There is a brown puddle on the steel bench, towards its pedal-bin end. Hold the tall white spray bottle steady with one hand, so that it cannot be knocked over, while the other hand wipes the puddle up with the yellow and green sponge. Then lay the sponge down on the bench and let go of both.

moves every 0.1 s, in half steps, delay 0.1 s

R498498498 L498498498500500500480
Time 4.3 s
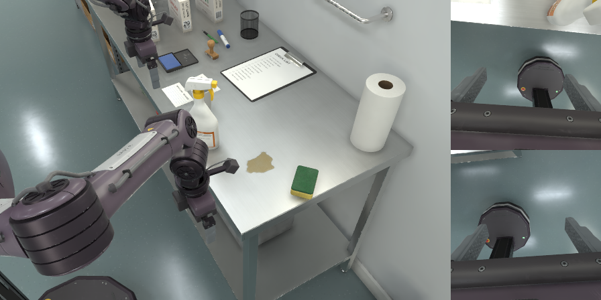C548 R474697374500600500546500411110e443599312 L437677487500600500545500411110e362592489

R497500496503500496500 L498498498500500498500
R497502492507498491500 L500498498499502494500
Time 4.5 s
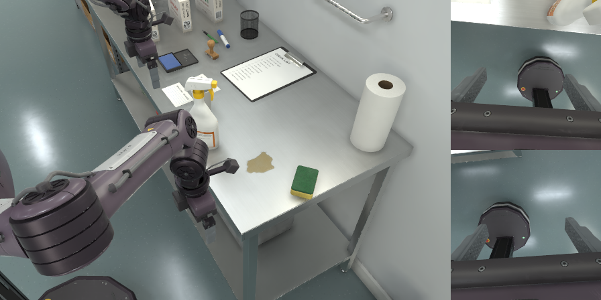C548 R474697374500600500546500411110e443599312 L437677487500600500545500411110e363592489

R498504484516494484500 L500498498500506486500
R499506476525492474500 L502496498499508480500
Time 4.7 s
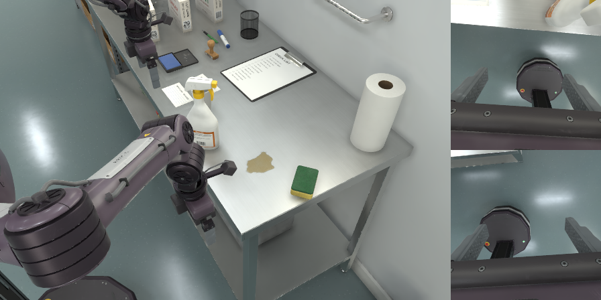C548 R475698373505600504547501412110e442599309 L438677487503600500544498410099e361592490

R500506470530490466500 L505494495499510474500
R504506467535488459500 L510492497500510470500e451530539
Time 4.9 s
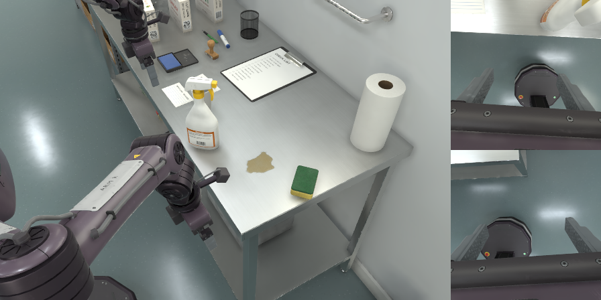C548 R475699370515598515550505414110e438603298 L438677487512599499541494409090e357593493

R507506475533488461500e428590389 L508492497500510472500e454534534
R506502487524492470500e437586424 L506494499499508478500
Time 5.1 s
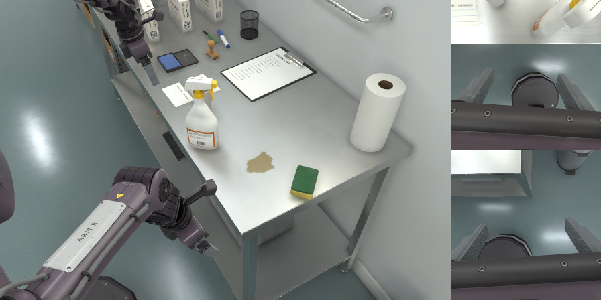C548 R475700366529591528555508417110e431612283 L439676486523597498536490407090e351596497

R509500493519494475500e440602444 L506496501500506482500
R509502495519494477500e429630455 L506498501500506482500
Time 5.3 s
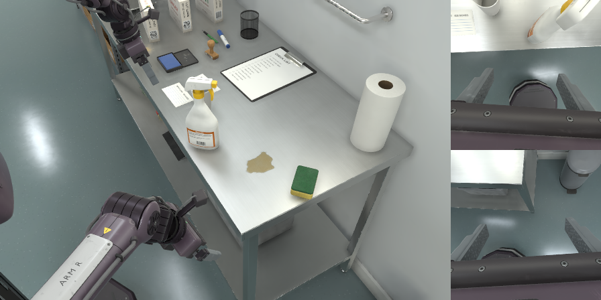C548 R476699365538585537559508419110e423622274 L440675486531595497533487406090e346598500

R514498500521492473500e415650469 L506496499501506480500
R525496503525490464500e401640487 L506492497502508473500
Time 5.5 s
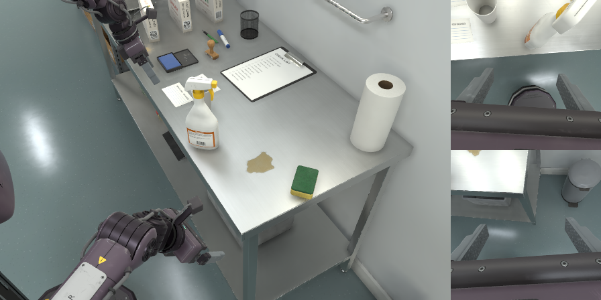C548 R478700365544578544562509422110e415637269 L441675486537593496529485406090e343600502

R536492509529490460500e409602498 L507488495502510469500
R552486523527492460500e457558510 L508488497502510467500
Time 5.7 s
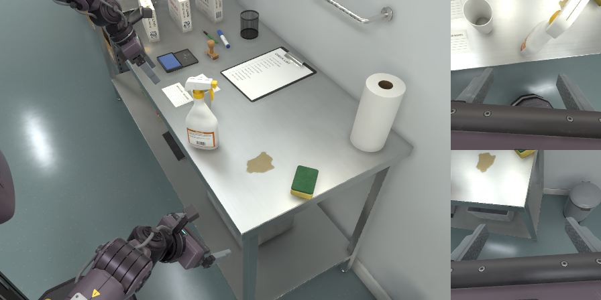C548 R482700366553566553566508425110e403654267 L442674486547588496524483405090e338603504

R566484540521494465500 L510488499504510467500
R574482553517494474500 L514490498504510467500
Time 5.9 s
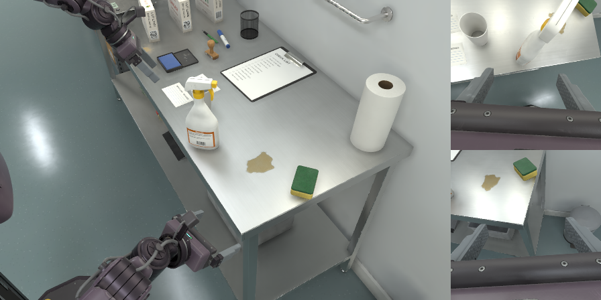C548 R488698369560553560569505428110e397661268 L443673485557582495518481404090e332606506

R575480561511496480500 L514488496504508467500
R569480559504498487500e560548554 L512486496506508467500
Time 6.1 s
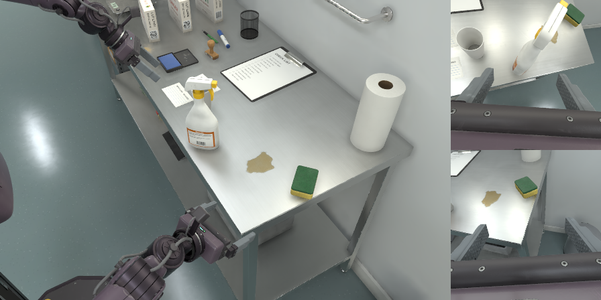C548 R497696375563544564571502429110e402663271 L445672485567574493513480403090e327610507

R560480558e555558567 L507484495506508469500
R559480563 L507480493506508467500
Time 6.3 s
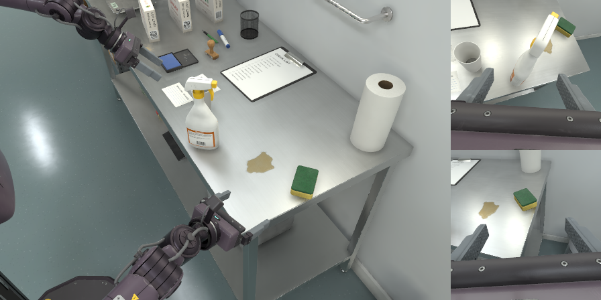C548 R504695382564541565571500429110e409668276 L447670484575566493507481402090e323614508

R564480568496500501500 L509480493505508465500
R566480572492500503500 L511480494507506465500
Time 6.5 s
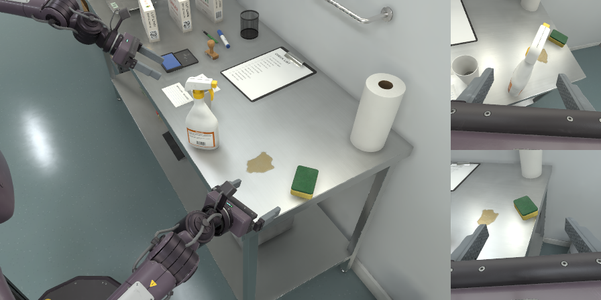C548 R511693389564541565571500430110e415674284 L448668483583556492502483402090e319618508

R568480574493500507500 L514478496507506465500
R566480572493500509500 L515478492507506465500
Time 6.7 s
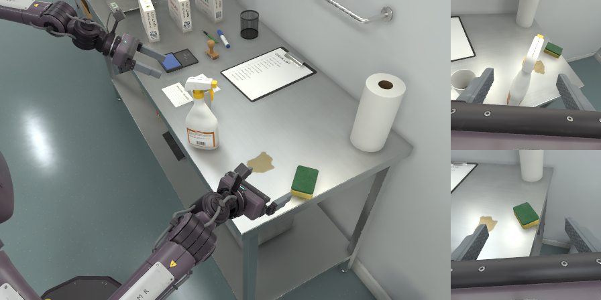C548 R519691397563544563571499430110e423677294 L450666483589544491498485401090e316621508

R564480570491500509500 L515476492509504464500
R564480568489502510500 L515472490509502464500
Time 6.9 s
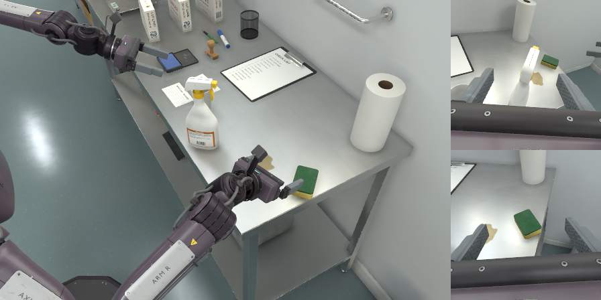C548 R527689406562548562571500430110e431677306 L452664482594533490494489401090e314624508

R562480568489502512500 L515468488507502465500e515522506
R557480561489502512500 L515470488508502469500
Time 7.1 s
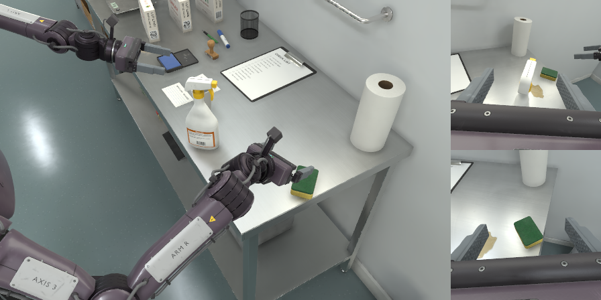C548 R534688414560553560571500430110e438674317 L454661481598520491492493401090e315625509

R547482552489502510500 L513474490508502473500
R533488536493502507500 L511478490505502477500
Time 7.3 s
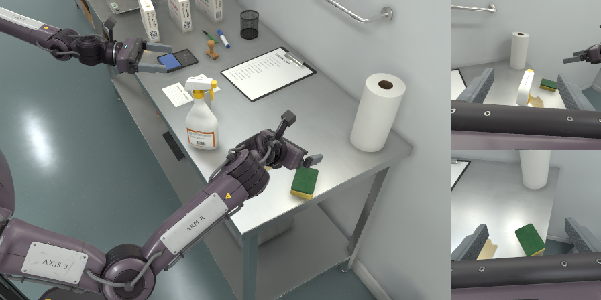C548 R540686421558558558571500429110e444668329 L456658481599509490491497400090e316628509

R521490519497502504500 L507484491502500486500
R511492505498502502500 L501490494501500492500
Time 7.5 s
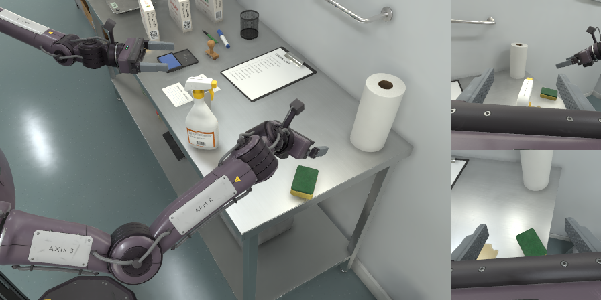C548 R544685425556561556571500429110e447663336 L457656480599502490490499401090e319629509

hold
L497498496
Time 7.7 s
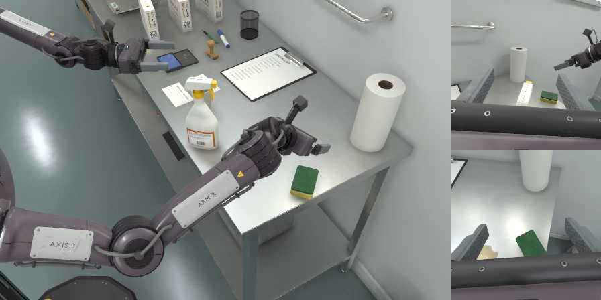C548 R545684426556561555570500429110e448661339 L457655480600500490490500400090e320629510

hold
R500500498
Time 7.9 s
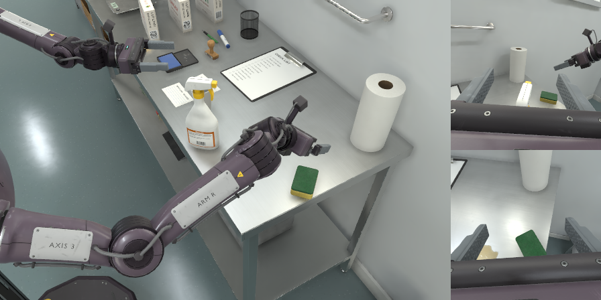C548 R545684426556561555570500429110e448661339 L457655480599500490490500401090e320629510

hold
hold
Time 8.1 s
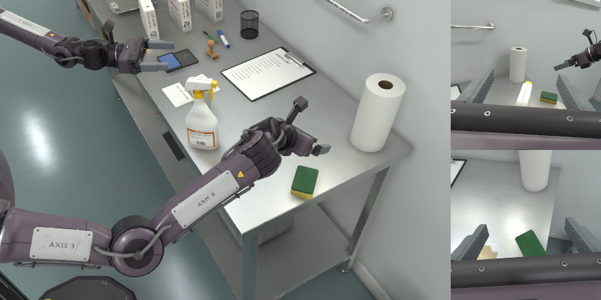C548 R545684426556561555570500429110e448661339 L457655480599500490490499401090e320629510

L497496496
L497496494
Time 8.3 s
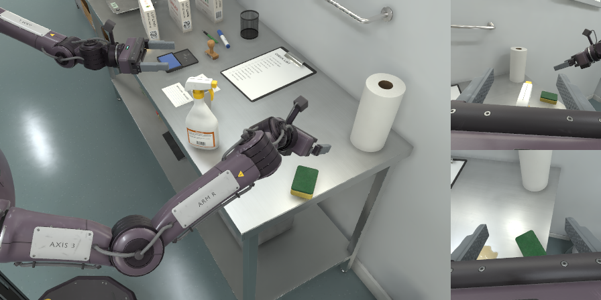C548 R545684426556561555570500429110e448661339 L457655480599500490490499401090e320629510

hold
hold
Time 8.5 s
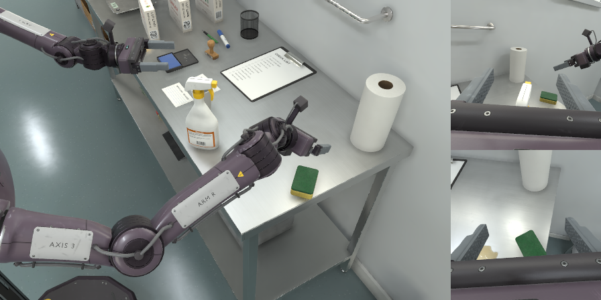C548 R545684426557561555570500429110e448661339 L457655479599500490490499401090e320629510

hold
R498500498 L498502498
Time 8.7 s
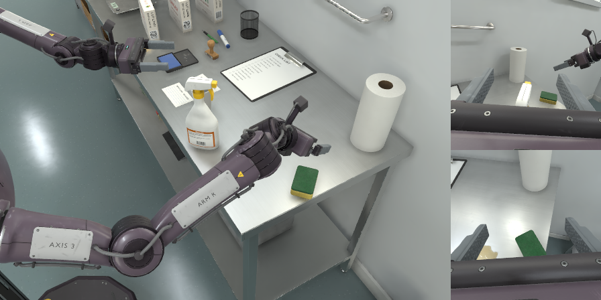C548 R545684426557561555570500429110e448661339 L457655479599500490490499401090e320629510

R498508498e503502508 L498508498e508508501
R496520499e503516508 L498520498e506522501
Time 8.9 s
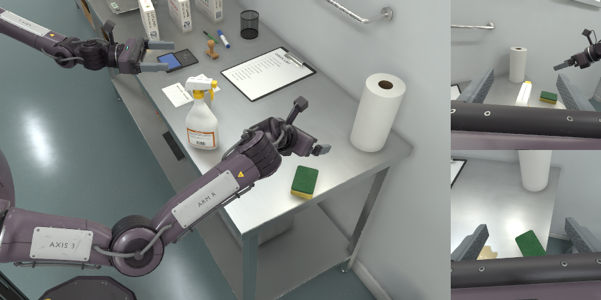C548 R545685426557561555570500429110e448661339 L457655479599500490490499401090e320629510

R497532496e501530508 L498532498e508534501
R497542496e501536508 L500544498e510538501
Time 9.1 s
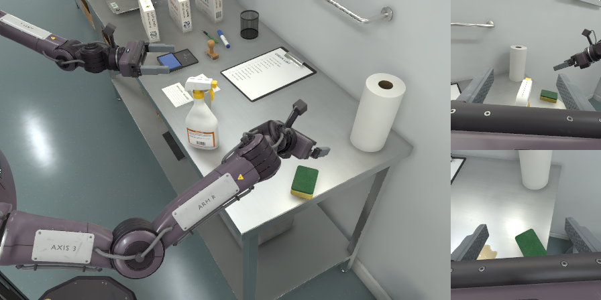C548 R545688426556561555570500429110e448663339 L457659479599500490490499401090e320631510

R498546498e501536508 L500546498e510540501
R497542496500500500500e501534508 L498540498e508538501
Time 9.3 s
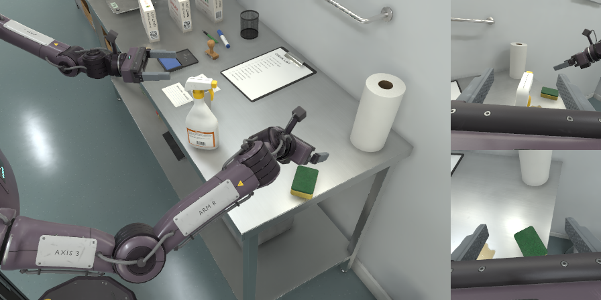C548 R545693426556561555570500429110e448667339 L457664479599500490490499401090e320636510

R497534496e501532508 L497532496e506534501
R496532497e503532508 L497534496e506536501
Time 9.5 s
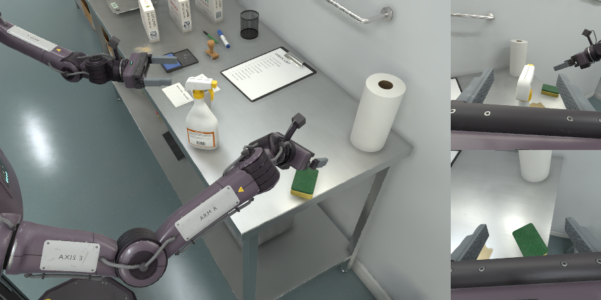C548 R545698426556561555570500429110e448672339 L457668480599500490490499401090e321640510

R496532499e503532508 L498534498e506538501
R498534498e501532508 L498536498e506538501
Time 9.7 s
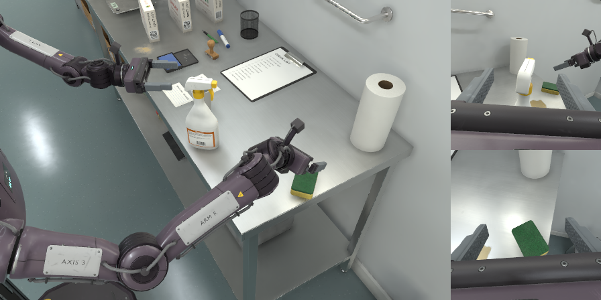C548 R545702426556561555570500429110e448676339 L457673479599500490490499401090e321644510

R500534498e501530508 L498534498e506534501
R498534498e501532508 L498532498e506532501
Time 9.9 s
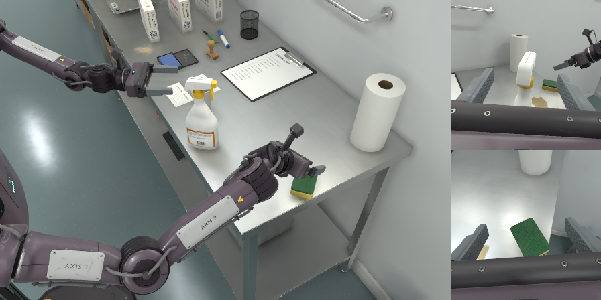C548 R545706426556561555570500429110e448680339 L457677479599500490490499401090e320649510

R497532496e503532508 L498532498e506536501
R497536496e501534508 L497536496e506538501
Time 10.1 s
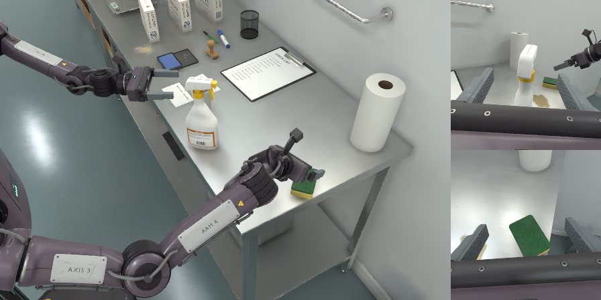C548 R545710426556561555570500429110e448684339 L457680480599500490490499401090e321652510

R498534498e501532508 L497536496e506536501
R496534499e501532508 L500534498e506534501
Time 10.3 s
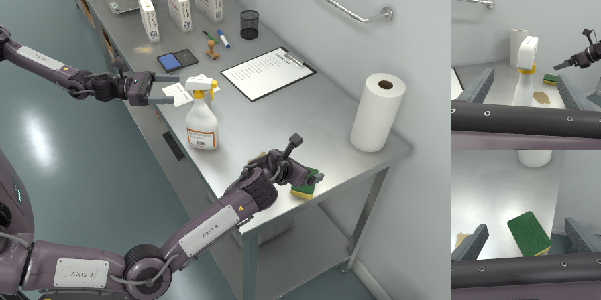C548 R545714426556561555570500429110e448688339 L457685479599500490490499401090e320657510

R498532498e503530506 L500532498e506534501
R498530498e503532508 L498528498e504536499
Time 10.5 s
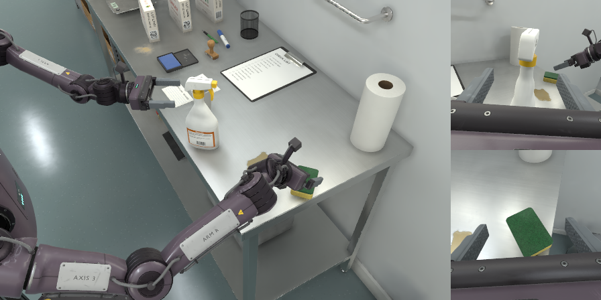C548 R545718426556561555570500429110e448692339 L457689479599500490490499401090e321660510

R497518496e503526508 L498520498e500530500
hold
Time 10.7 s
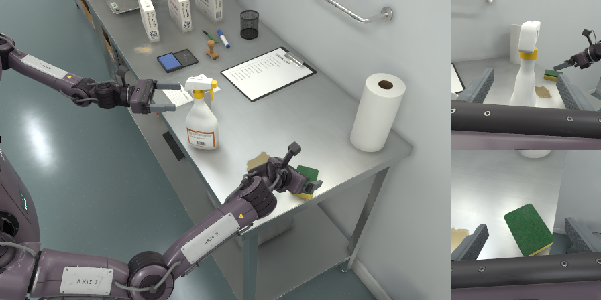C548 R545722426556561555570500429110e448696339 L457692479599500490490499401090e320665510

R498498498
hold
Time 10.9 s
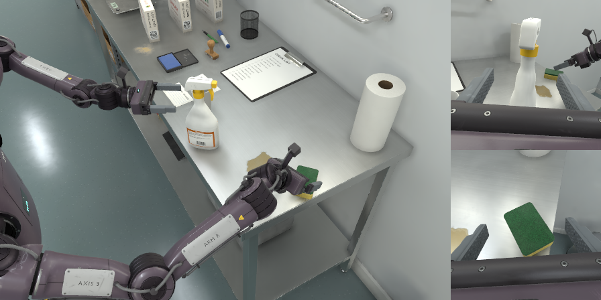C548 R545721426556561555570500429110e448698339 L457692480599500490490499401090e320667510

hold
hold
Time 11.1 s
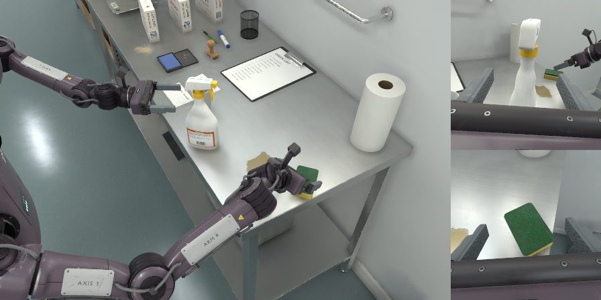C548 R545721426556561555570500429110e448698339 L457692479599500490490499401090e320666510

R500506500 L506500497502500500485
R502510502 L513498494
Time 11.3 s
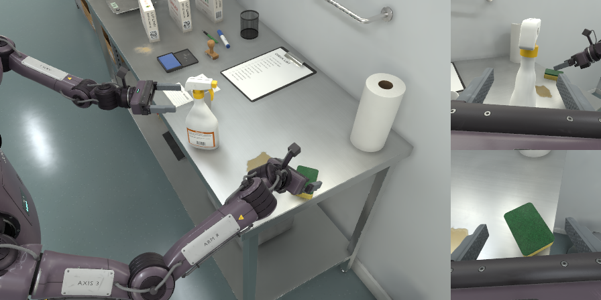C548 R545722426556561555570500429110e448698339 L457692479599500490490500401090e320666510

R505518505 L525498493500500500500
R509524507 L537498491
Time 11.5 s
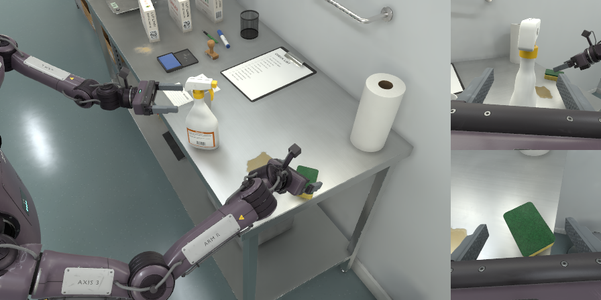C548 R546723426556561555570500429110e448698340 L459692479599500490490500401090e322666510

R511530509 L545498490500500500477
R512532511500498500493 L547496492
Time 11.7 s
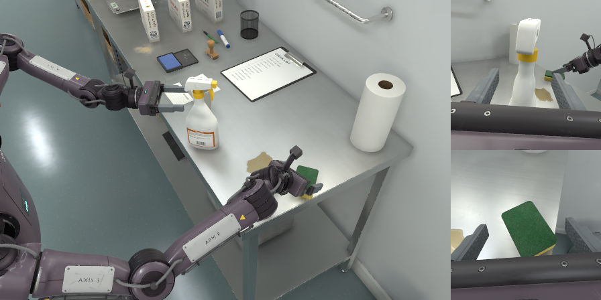C548 R547727428556561555570500429110e448697342 L464692478599500490490500401068e327666510

R510532511 L543496492
R509528509 L535498493
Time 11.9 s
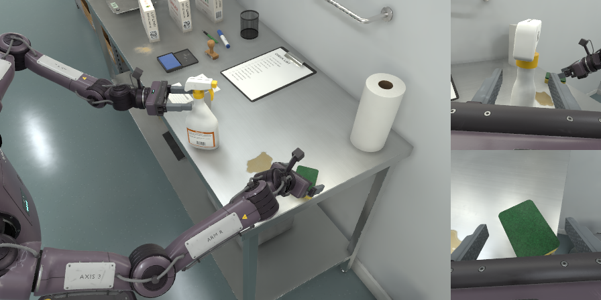C548 R549731429556562556571500429110e448697344 L470692477599500490490500401065e332666510

R505520505 L529498494
R503514504 L522498495e534492495
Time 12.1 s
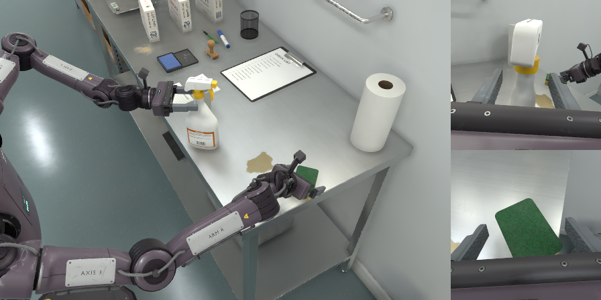C548 R550734430556562556571500429105e448696347 L474692477599500490490500401065e337665509

R500512502 L514498496e524494497
R498506500 L510498499
